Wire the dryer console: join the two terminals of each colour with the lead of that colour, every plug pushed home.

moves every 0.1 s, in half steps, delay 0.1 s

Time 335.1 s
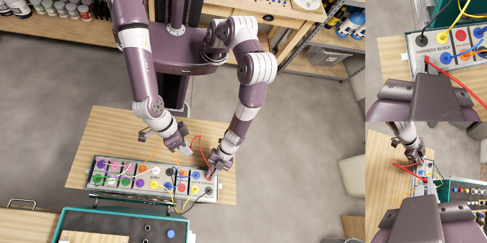C565 R521649291555578471516456412010e472569365 L551706279475581447409499542011e562596338

L499498501500500500510
L499498501500500500508
hold
L500498503
L500496503
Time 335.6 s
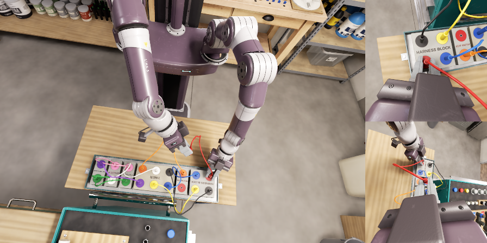C565 R521649291555578471516456412010e472569365 L551706279475581447409499542019e562596338

L500492503503500497500
L501492501504500496500
L501496504504500496500
L500500506
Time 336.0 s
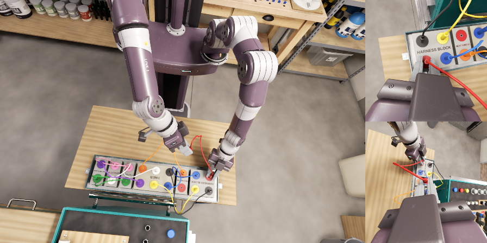C565 R521649291555578471516456412010e472569365 L551705279476582448409500542019e562594338

L498500504501500499500
hold
hold
L500498503500500500481
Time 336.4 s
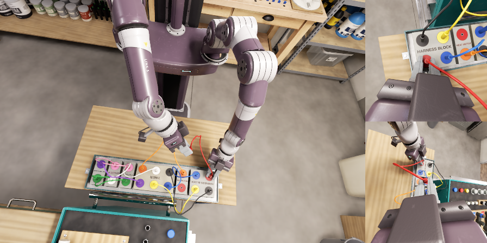C565 R521649291555578471516456412010e472569365 L552706279477583449409500542019e561594338

hold
hold
hold
hold
hold
